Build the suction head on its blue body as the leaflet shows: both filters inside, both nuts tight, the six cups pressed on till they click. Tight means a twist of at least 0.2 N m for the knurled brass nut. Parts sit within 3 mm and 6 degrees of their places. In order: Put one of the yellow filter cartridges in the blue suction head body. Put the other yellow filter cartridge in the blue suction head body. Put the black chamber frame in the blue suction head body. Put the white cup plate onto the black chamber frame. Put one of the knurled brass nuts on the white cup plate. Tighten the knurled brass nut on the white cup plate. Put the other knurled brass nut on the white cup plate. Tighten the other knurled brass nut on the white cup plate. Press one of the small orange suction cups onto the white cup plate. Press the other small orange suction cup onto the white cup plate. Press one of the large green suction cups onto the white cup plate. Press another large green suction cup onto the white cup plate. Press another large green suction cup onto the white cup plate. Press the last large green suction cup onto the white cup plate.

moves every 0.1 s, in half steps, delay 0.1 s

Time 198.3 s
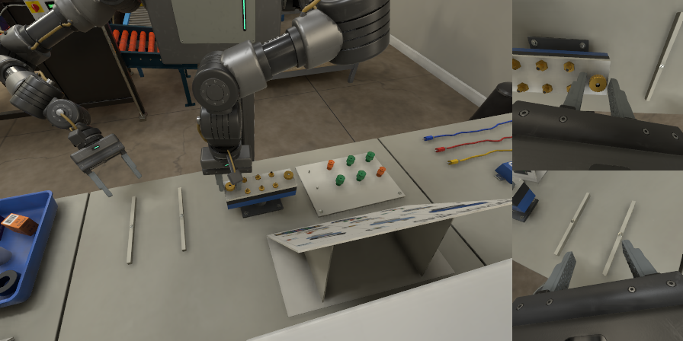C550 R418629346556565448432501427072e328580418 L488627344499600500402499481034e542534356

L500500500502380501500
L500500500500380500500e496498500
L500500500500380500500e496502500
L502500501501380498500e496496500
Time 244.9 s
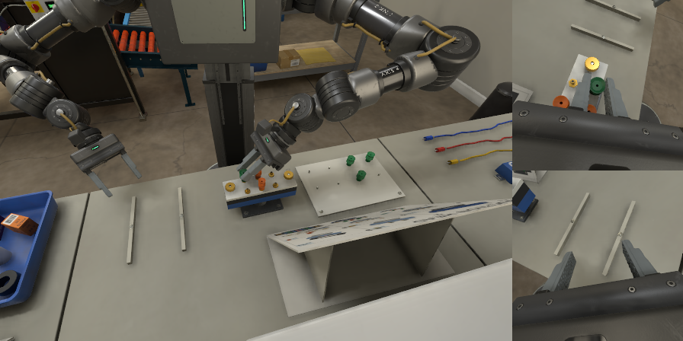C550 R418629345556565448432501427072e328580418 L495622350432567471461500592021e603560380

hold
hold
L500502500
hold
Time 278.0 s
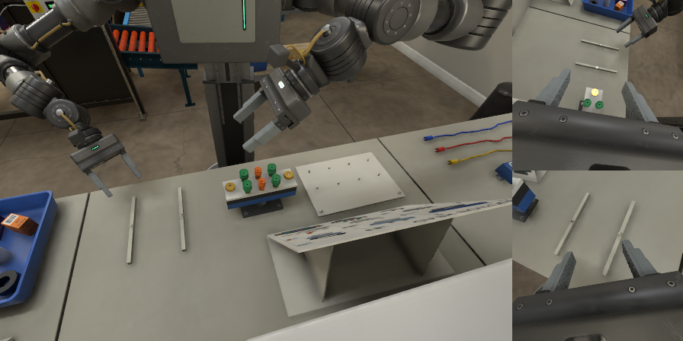C550 R418629346556565448432501427072e328580418 L497578341426564481475500597080e605539380

hold
hold
hold
hold
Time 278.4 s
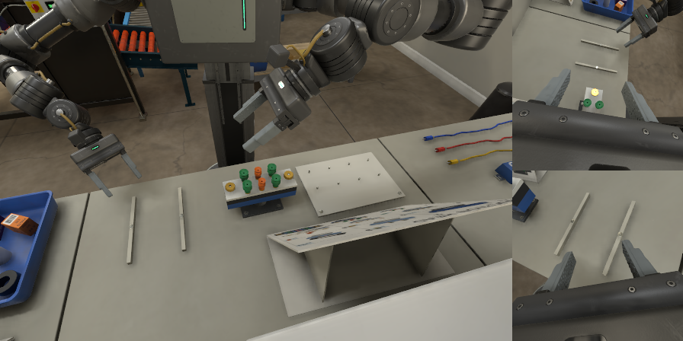C550 R418629346556565448432501427072e328580418 L497578341426564481475500597080e605539380

done
